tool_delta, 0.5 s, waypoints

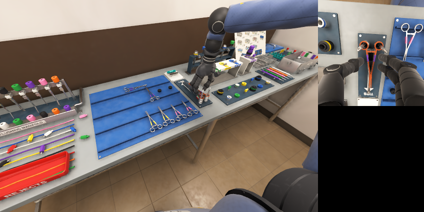R 250 468 621, 0 100 1, -90 0 -44, 38, tips 0 -31 176, 15 29 178, -15 29 178. Base. Head -14 44. Camera 537, 0 70 71, 100 0 0

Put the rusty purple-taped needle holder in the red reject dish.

R501499512500500500501t500500500i500500500m500500500 B500501500 E501500
